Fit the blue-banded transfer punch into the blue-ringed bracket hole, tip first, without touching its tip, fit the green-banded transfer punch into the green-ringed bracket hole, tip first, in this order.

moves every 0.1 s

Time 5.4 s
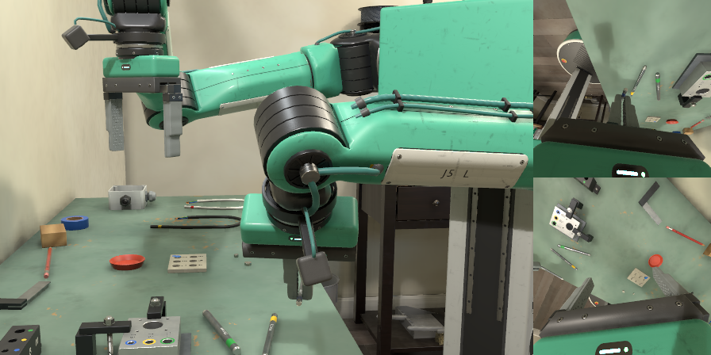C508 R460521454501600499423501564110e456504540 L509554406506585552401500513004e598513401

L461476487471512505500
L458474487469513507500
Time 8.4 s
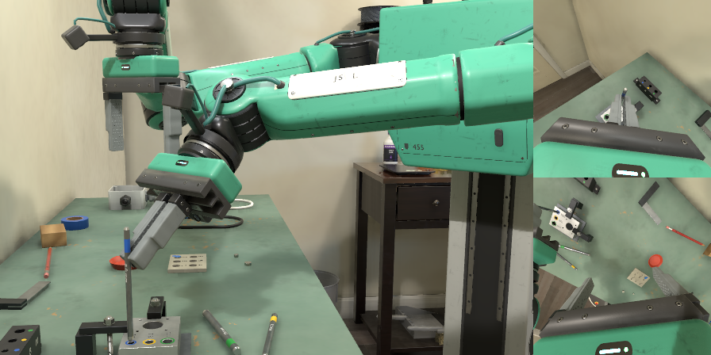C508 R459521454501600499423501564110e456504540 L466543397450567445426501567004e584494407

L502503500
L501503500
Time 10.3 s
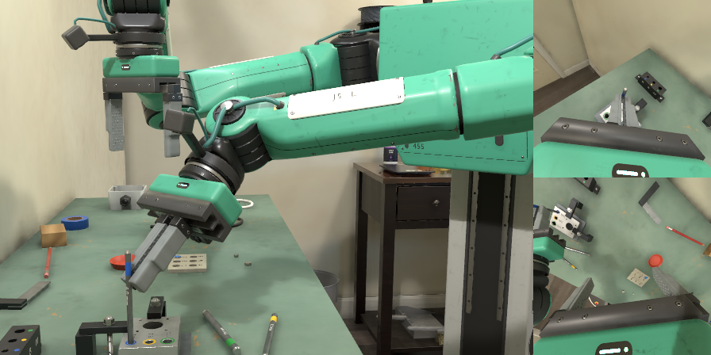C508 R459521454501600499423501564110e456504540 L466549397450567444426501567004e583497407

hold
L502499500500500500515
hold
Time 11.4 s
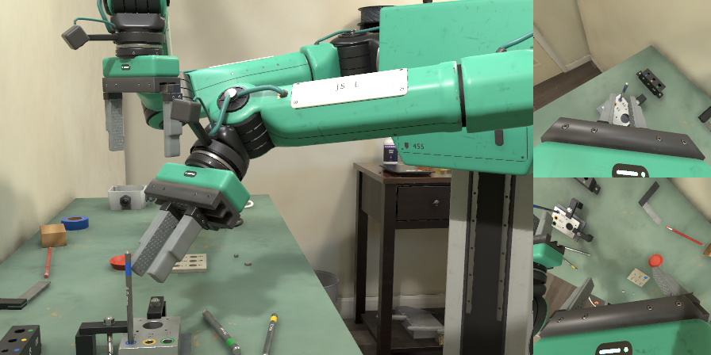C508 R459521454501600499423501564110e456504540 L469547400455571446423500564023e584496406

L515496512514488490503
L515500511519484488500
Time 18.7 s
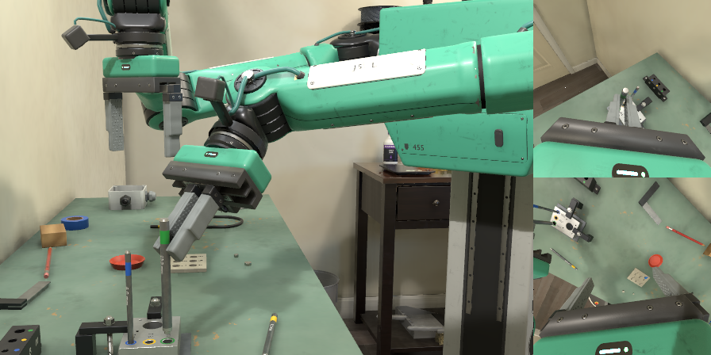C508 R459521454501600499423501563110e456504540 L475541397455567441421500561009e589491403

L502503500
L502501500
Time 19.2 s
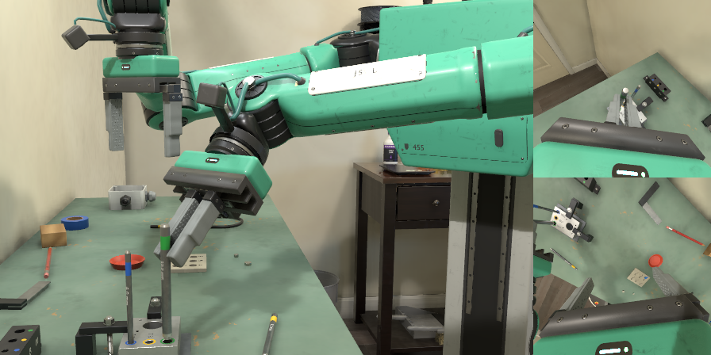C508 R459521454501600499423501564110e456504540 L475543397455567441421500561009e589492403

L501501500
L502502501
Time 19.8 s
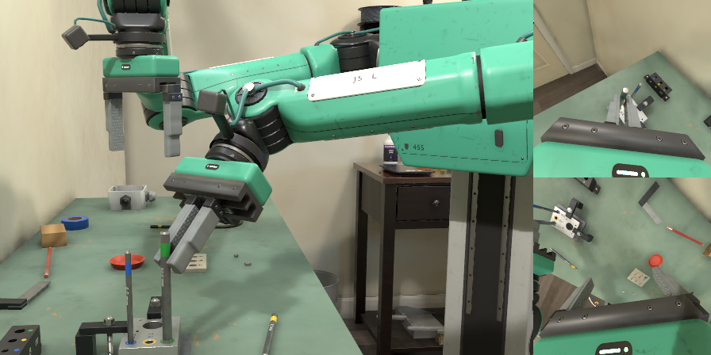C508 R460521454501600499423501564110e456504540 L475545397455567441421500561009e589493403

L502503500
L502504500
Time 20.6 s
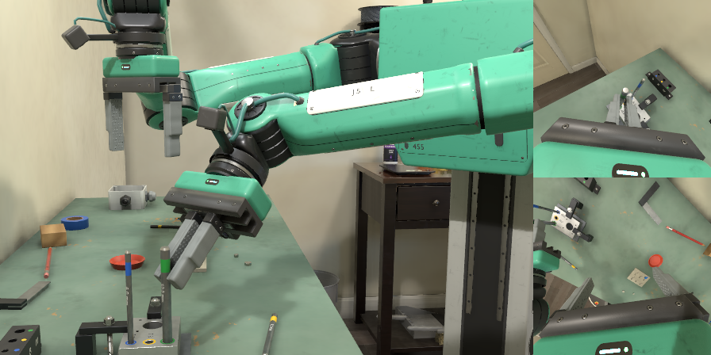C508 R459521454501600499423501563110e456504540 L475549397455567441421500561009e588495403

L502502500
L502502501
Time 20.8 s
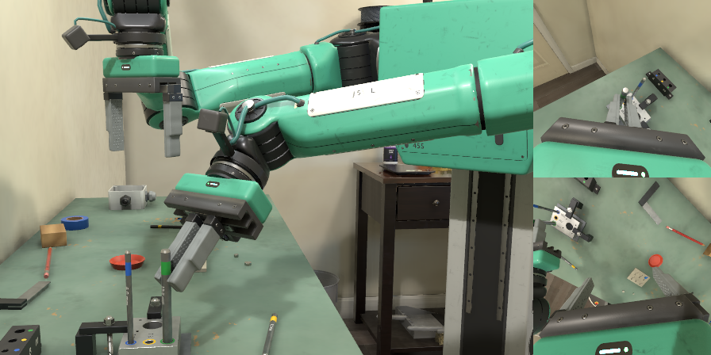C508 R460521454501600499423501563110e456504540 L475549397455567441421500561009e588495403

L501501500
hold
hold
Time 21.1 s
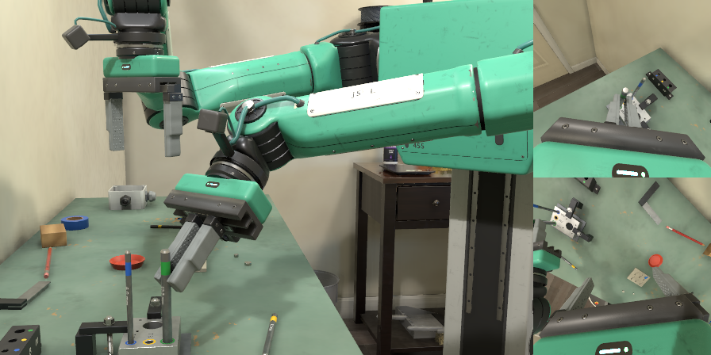C508 R460521455501600499423501564110e456504540 L475549397455567441421500561009e588495404

L502501500501500500515
hold
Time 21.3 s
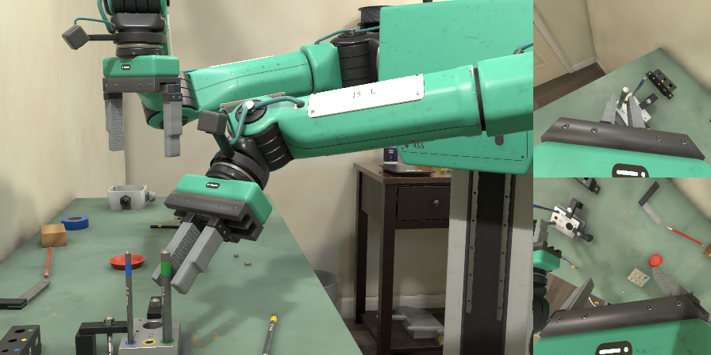C508 R459521454501600499423501564110e456504540 L475550397455567441421500561024e588495403

hold
L501499501
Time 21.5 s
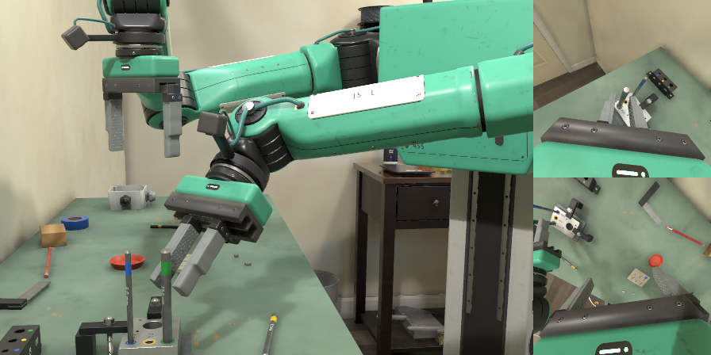C508 R459521454501600499423501563110e456504540 L475550397455567441421500561024e588495403

L502498502
L504495504
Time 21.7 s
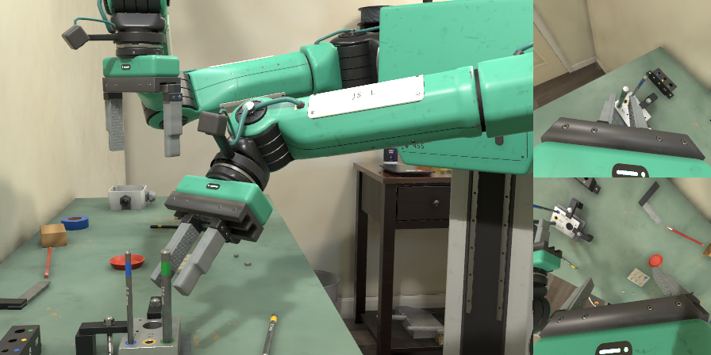C508 R459521454501600499423501563110e456504540 L475550398455567441421500561024e588496403

L506491506500500500508
L510482511
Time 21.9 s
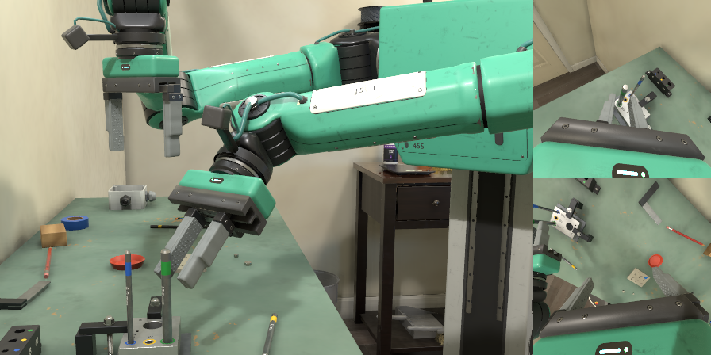C508 R459521454501600499423501564110e456504540 L477548399455567441421500561032e589495403

L514472517500500500527
L515462520e505478495
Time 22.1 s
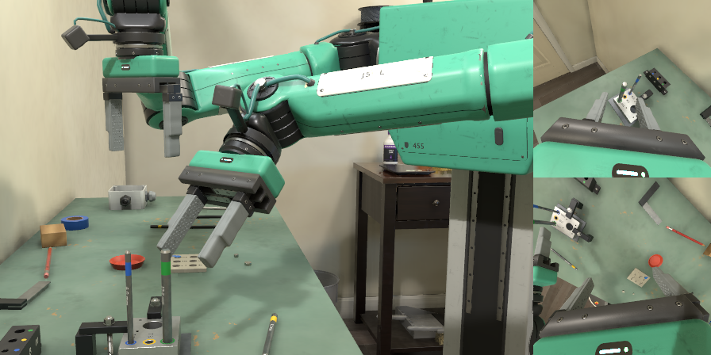C508 R459521454501600499423501563110e456504540 L479541403454567442421500561052e590492402

L515459519500500500508
L512466514
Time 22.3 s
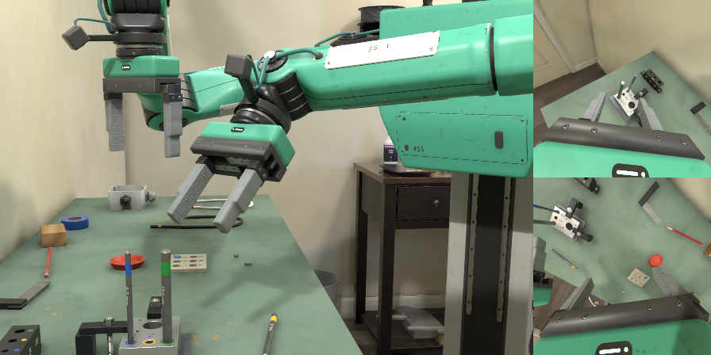C508 R459521455501600499423501564110e456505540 L482533407454567441421500561060e592487401

L508476509
L505488505
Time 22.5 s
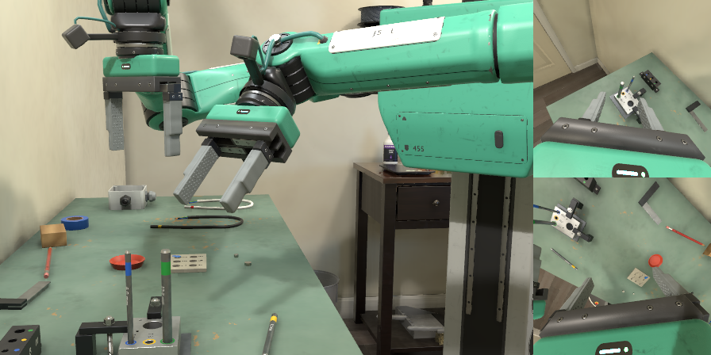C508 R460521454501600499423501564110e456505540 L483529408454567442421500561060e592484400

hold
hold
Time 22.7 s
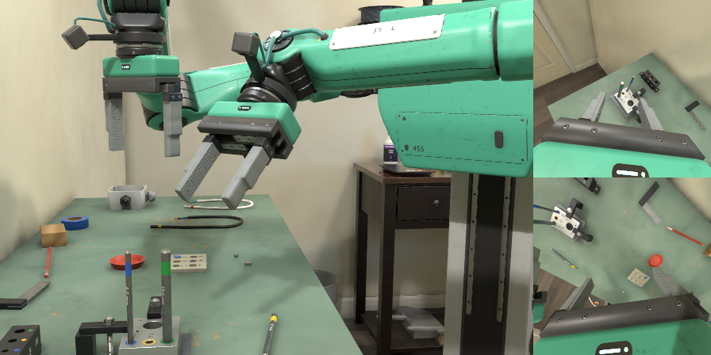C508 R459521454501600499423501564110e456505540 L484529408455567441421500561060e593484400

hold
hold
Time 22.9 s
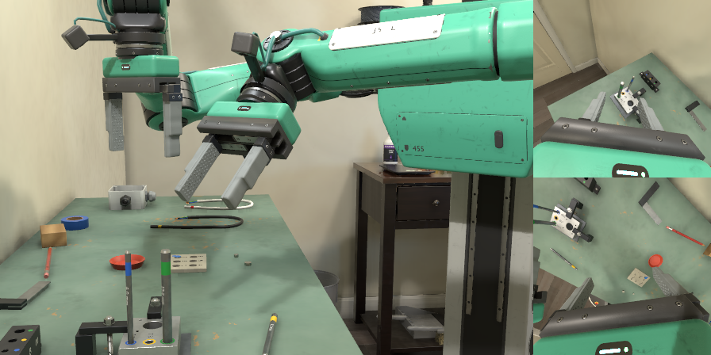C508 R459521454501600499423501563110e456505540 L484529408455567441421500561060e592484400

hold
hold
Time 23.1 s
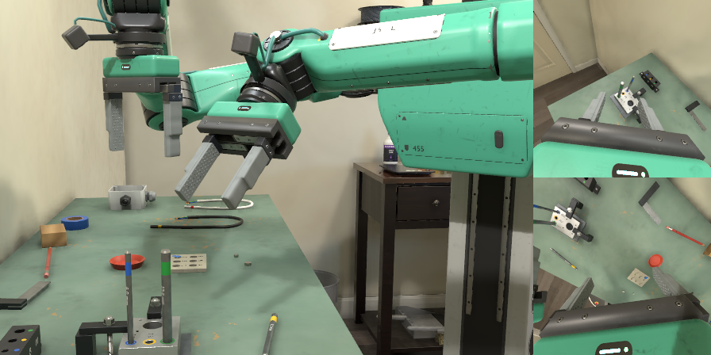C508 R460521454501600499423501563110e456505540 L484529408455567441421500561060e592484400

hold
hold
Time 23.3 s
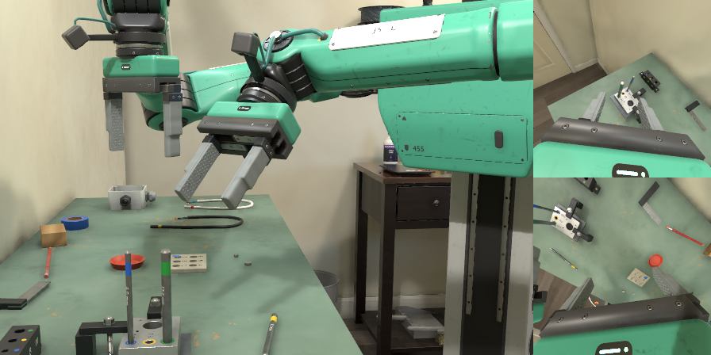C508 R460521454501600499423501563110e456505540 L484529408455567441421500561060e592484400

done
